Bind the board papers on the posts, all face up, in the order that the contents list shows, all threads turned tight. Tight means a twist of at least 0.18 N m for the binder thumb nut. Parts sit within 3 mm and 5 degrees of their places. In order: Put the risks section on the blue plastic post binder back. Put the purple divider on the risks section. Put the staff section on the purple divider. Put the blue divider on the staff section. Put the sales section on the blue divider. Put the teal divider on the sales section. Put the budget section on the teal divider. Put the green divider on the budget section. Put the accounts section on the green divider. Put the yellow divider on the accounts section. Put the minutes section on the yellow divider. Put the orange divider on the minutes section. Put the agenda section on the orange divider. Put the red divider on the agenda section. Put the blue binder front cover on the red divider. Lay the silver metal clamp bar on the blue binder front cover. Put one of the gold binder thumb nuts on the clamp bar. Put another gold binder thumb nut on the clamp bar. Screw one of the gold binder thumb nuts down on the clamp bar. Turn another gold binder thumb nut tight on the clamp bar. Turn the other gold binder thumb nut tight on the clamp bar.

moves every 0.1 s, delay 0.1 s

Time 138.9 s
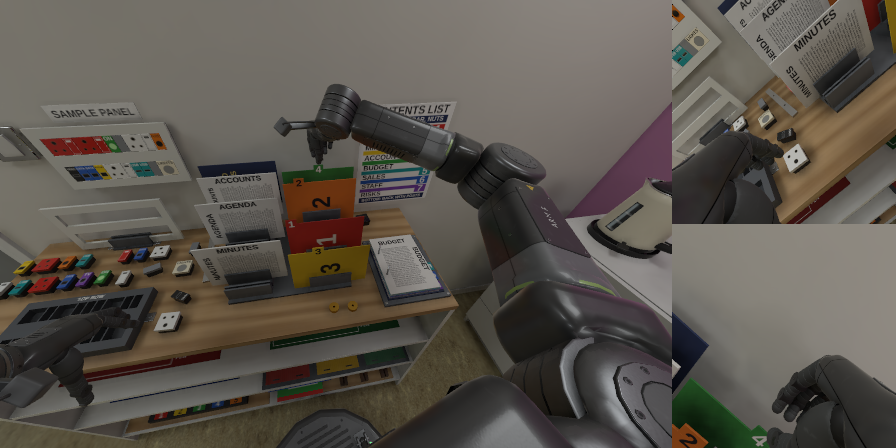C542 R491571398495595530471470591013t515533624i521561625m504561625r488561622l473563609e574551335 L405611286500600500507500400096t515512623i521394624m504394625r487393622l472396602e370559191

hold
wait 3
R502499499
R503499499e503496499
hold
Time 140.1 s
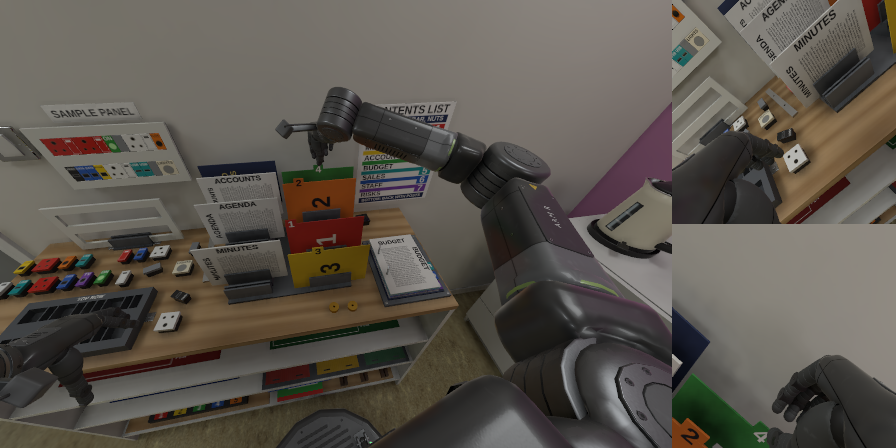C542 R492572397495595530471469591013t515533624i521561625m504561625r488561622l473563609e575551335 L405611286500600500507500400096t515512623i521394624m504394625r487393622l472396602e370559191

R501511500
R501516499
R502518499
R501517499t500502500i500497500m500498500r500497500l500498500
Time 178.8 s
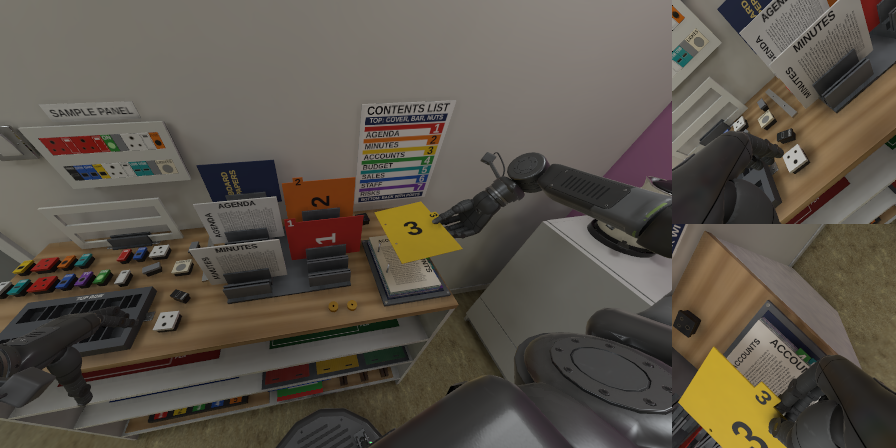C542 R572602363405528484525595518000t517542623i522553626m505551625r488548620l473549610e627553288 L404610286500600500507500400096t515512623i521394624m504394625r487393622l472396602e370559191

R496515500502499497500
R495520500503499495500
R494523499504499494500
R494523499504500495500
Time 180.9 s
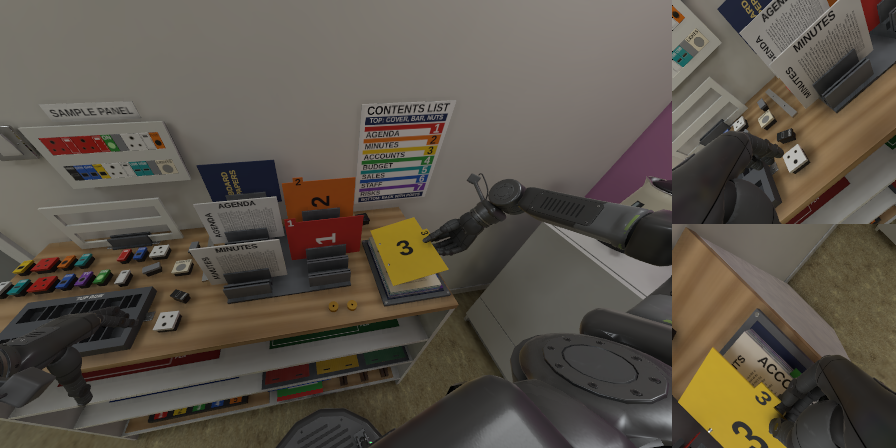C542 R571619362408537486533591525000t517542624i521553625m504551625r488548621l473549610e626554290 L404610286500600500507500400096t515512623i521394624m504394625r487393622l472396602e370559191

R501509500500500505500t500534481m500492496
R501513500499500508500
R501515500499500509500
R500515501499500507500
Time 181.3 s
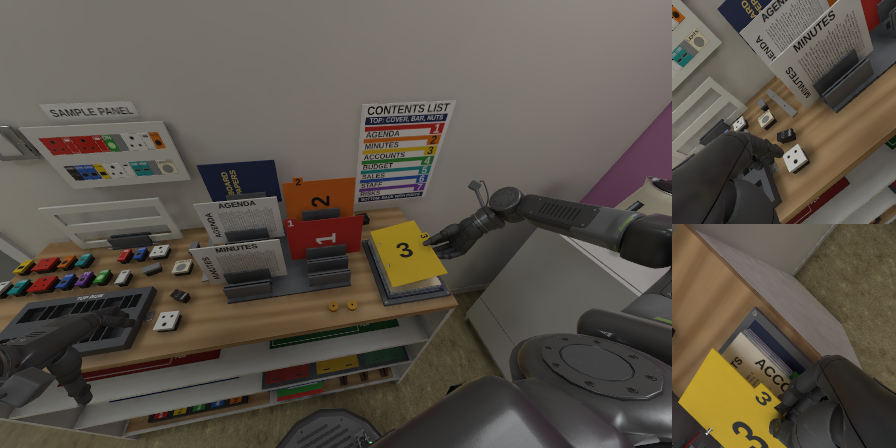C542 R571623362405529486525594524000t516542624i521553625m503551625r488548621l473549610e626555291 L404610286500600500507500400096t515512623i521394624m504394625r487393622l472396602e370559191

R499512501500500504500
R499509500
R499504500
hold
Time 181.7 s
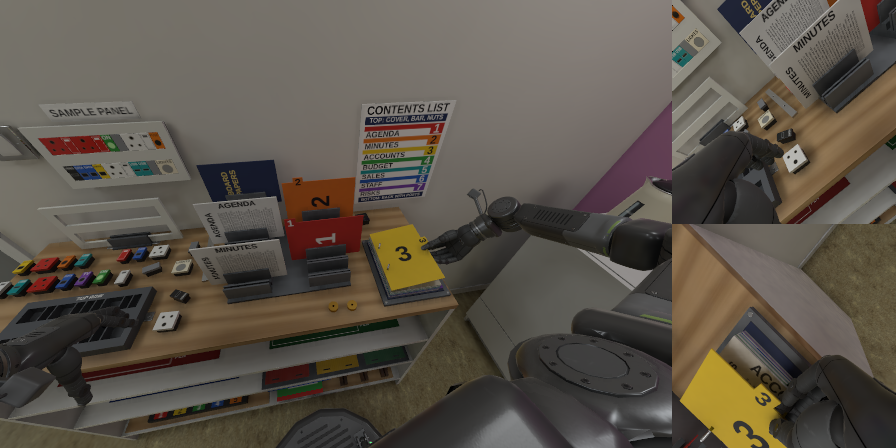C542 R571628362404524486521595524000t516541624i521553625m503551625r488548621l473549610e625557293 L404610285500600500507500400096t515512623i521394624m504394625r487393622l472396602e370559191

hold
hold
R499498500499500498500
R498497500499500496500t500527486i498481490m501495497r501498499
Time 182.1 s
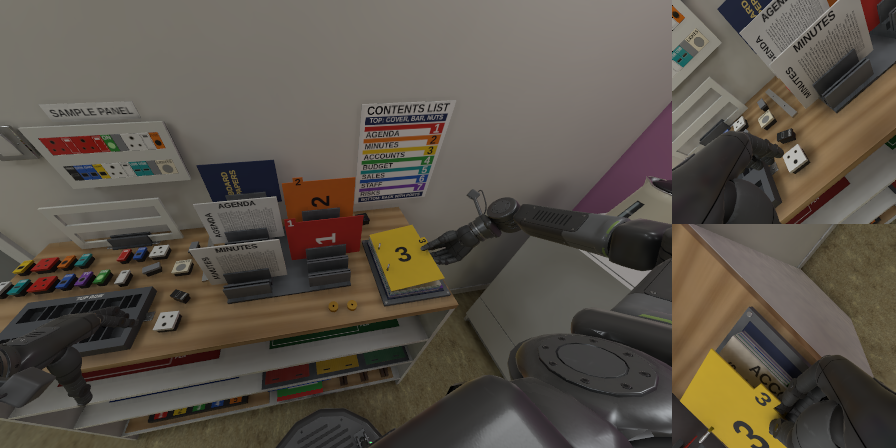C542 R571628362404525486521595524000t516541624i521553625m503551625r488548621l473549610e625558293 L404610286500600500507500400096t515512623i521394624m504394625r487393622l472396602e370559191

R498497501499500495500t499510496i499493497m500498499r500499500
R498497501500500496500t500499500i500501500m500501500r500501500l500501500
R498498500500500497500t500499500i500501500m500501500r500501500l500502500
Rt500499500i500502500m500502500r500502500l500503500
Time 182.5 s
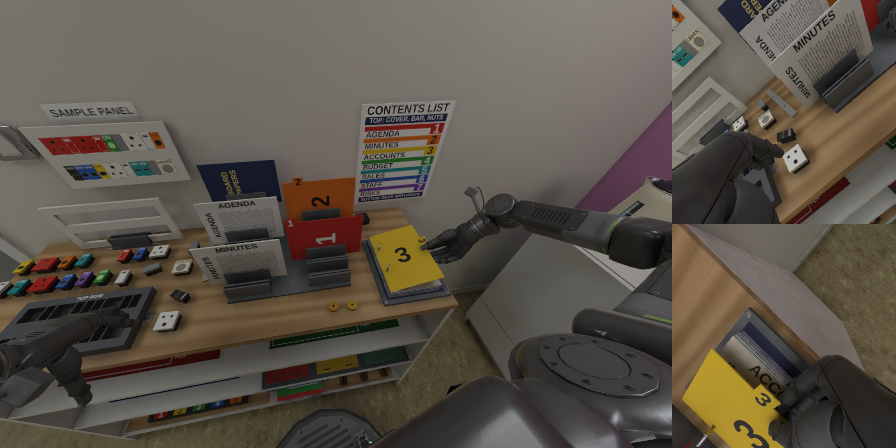C542 R571628362406530486526594523000t516539624i521554626m503552625r488549621l473550609e625557293 L404610286500600500507500400096t515512623i521394624m504394625r487393622l472396602e370559191

Rt500499500i500502500m500502500r500503500l500503500
Rt499495500i500505500m500507500r500508500l499507500
Rt499493500i500506500m500508500r500509500l500511500
Rt499496500i500503500r500508501l500509500
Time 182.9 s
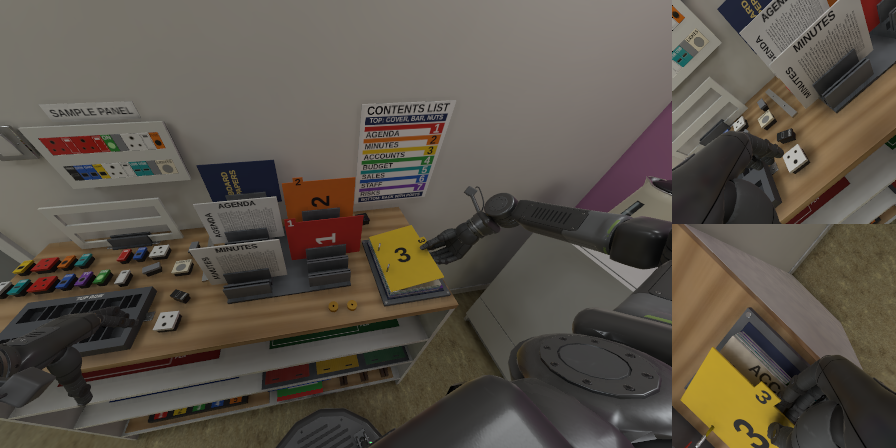C542 R571628362406531486527593523007t516536624i521559626m503557625r488555621l473556609e625557292 L404610286500600500507500400096t515512623i521394624m504394625r487393622l472396602e370559191

Rm501503500
hold
R500499501
R502500501
R505502501t500499500
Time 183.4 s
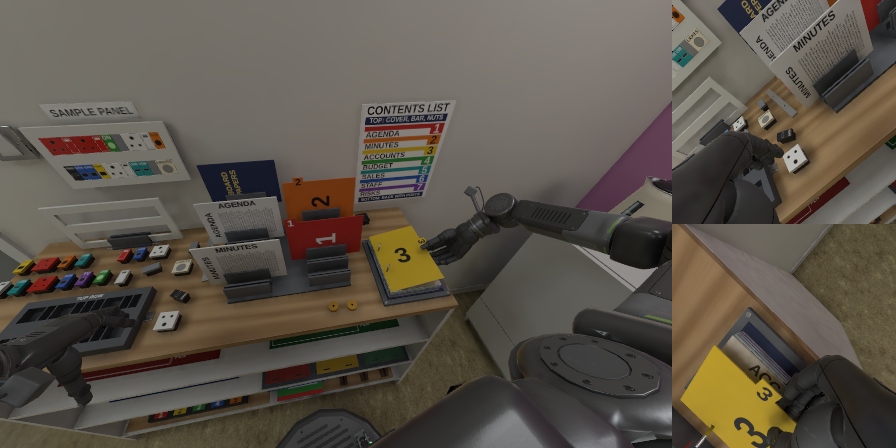C542 R571628362406531486527593523013t515533624i521561626m504561625r488561622l473563609e625557293 L404610286500600500507500400096t515512623i521394624m504394625r487393622l472396602e370559191

R510504502
R513504502
R515504503
R516503503
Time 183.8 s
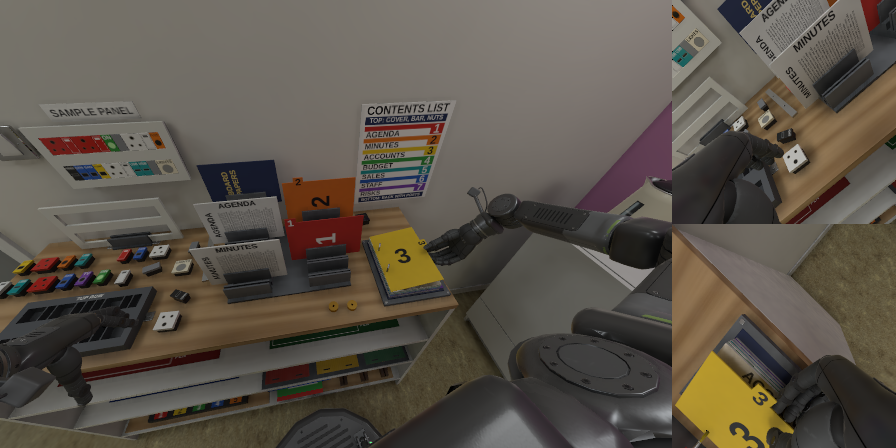C542 R575629363406531486527593523013t515532624i521561626m504560625r488561622l473563609e625557293 L404610286500600500507500400096t515512623i521394624m504394625r487393622l472396602e370559191

R516500503
R515493503
R511485502
R505477502
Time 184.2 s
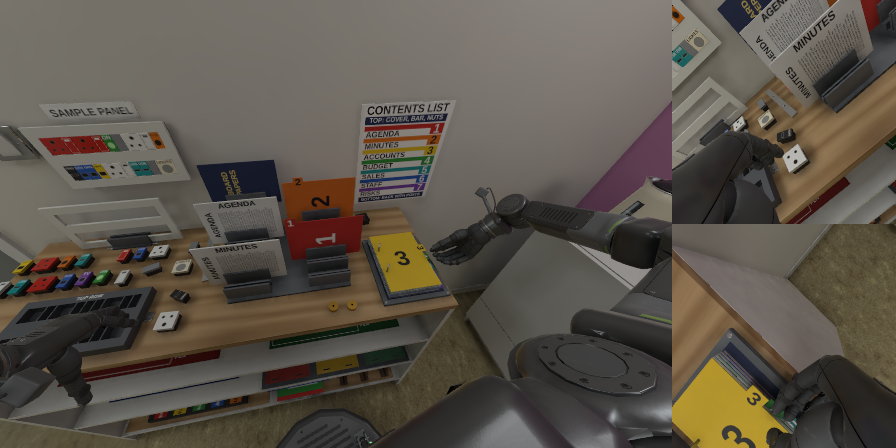C542 R581629364406531486527593523014t515532624i521561626m504561625r488561622l473563609e624558293 L404610285500600500507500400096t515512623i521394624m504394625r487393622l472396602e370559191

R497472500502498498500
R483470498506495496500
R466472496510492493500
R452473494513489490500
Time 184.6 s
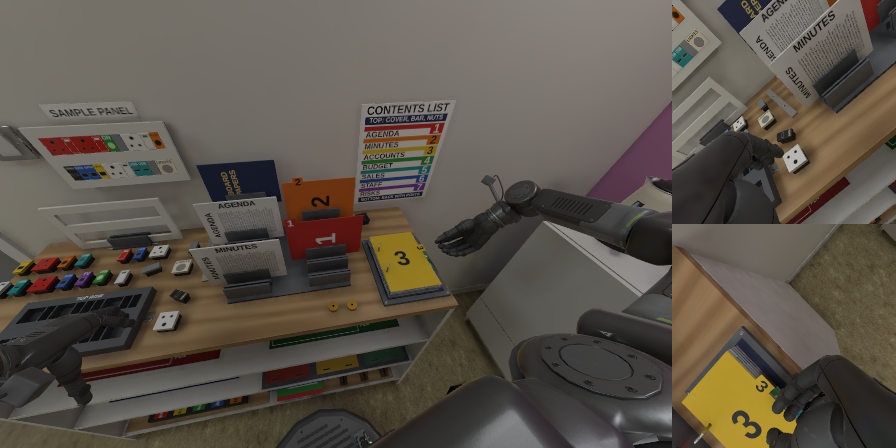C542 R580619364407534484529592527014t515532624i521561626m504561625r488561622l473563609e626554290 L404610286500600500507500400096t515512623i521394624m504394625r487393622l472396602e370559191

R442474493515486489500
R437474492517485488500
R435475491517485488500
R436475491517486487500
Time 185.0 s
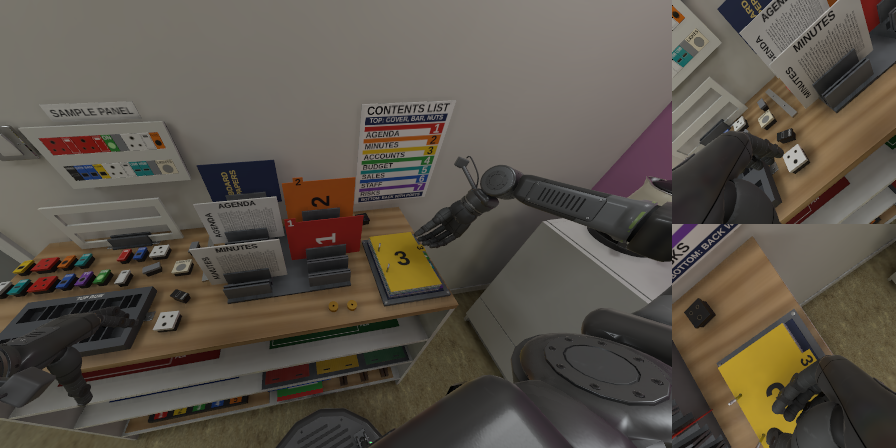C542 R560610361417551477535579550014t515532624i521561626m504561625r488561622l473563609e626553290 L404610286500600500507500400096t515512623i521394624m504394625r487393622l472396602e370559191

R436476491517485487500
R436476491517485488500
R436476491517485488500e468518544
R436477491517486488500e459514548
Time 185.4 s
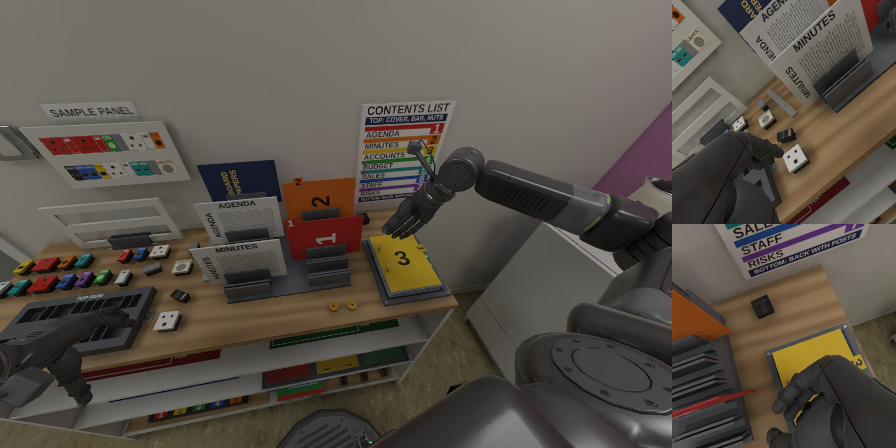C542 R535601357433571476534558574014t515532624i521561626m504561625r488561622l473563609e620560301 L404610286500600500507500400096t515512623i521394624m504394625r487393622l472396602e370559191

R436478490517486488500
R437482490517486488500
R437485490517485488500
R436488489517485487500
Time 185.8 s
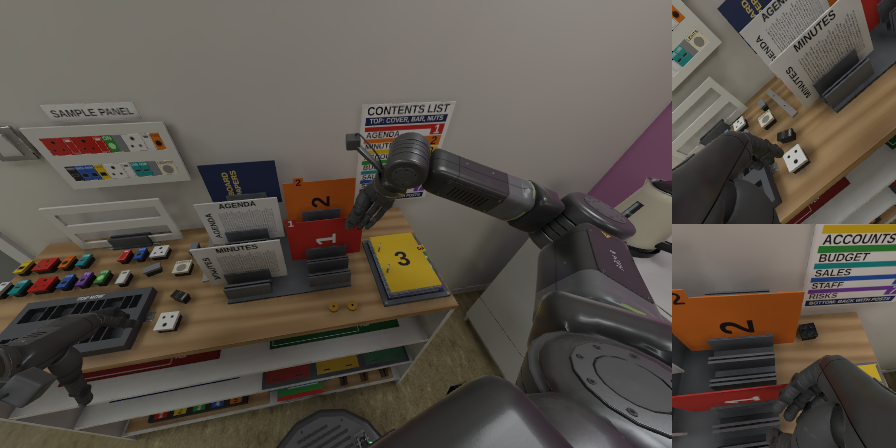C542 R510593354451586483526533591014t515532624i521561626m504561625r488561622l473563609e601565321 L405610286500600500507500400096t515512623i521394624m504394625r487393622l472396602e370559191

R436491488517485487500e429493533
R437494488517485488500e429489525
R438496488517485488500e431489518
R438497488517485488500e429489511
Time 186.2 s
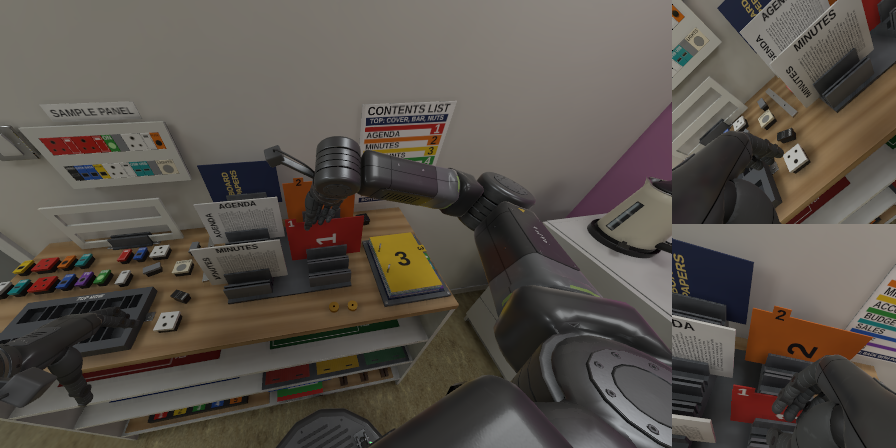C542 R485589350470595496509507599014t515532624i521561626m504561625r488561622l473563609e573564335 L405610286500600500507500400096t515512623i521394624m504394625r487393622l472396602e370559191

R438498488517486488500e431487505
R439499488517486488500e433486499
R441501488517486489500e438487494
R449503489515487490500e448490491
